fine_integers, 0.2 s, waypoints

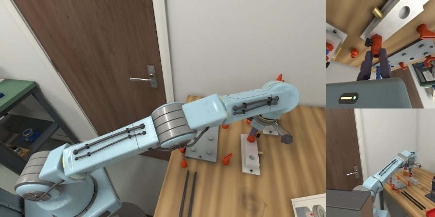R 716 -246 95, -1 13 -99, -99 -11 0, 18. Camera 263 -406 633, 35 64 -69, 81 -57 -12
71618,-24574,9477,-22706,20418,1439,1842

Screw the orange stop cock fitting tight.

71727,-24521,9376,-21343,21770,1350,10
